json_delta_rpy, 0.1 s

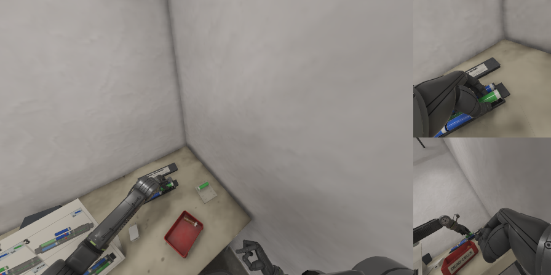R 212 -137 84, 31 95 -8, 90 -26 34, 0, tips 17 37 68, 15 37 103, 5 36 63, -8 34 56, -19 33 50. L 524 136 44, 3 -34 -94, -92 -37 11, 13, tips 14 -27 104, 20 -53 106, 5 -54 105, -8 -36 47, -18 -35 43. Base. Camera 134 -13 703, 74 -11 -67, -15 -99 0

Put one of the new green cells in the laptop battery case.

{"left": {"position": {"x": 0.0, "y": 0.4, "z": -3.6}, "rotation": {"roll": -0.2, "pitch": 0.0, "yaw": 0.1}, "grip": 0.00}}
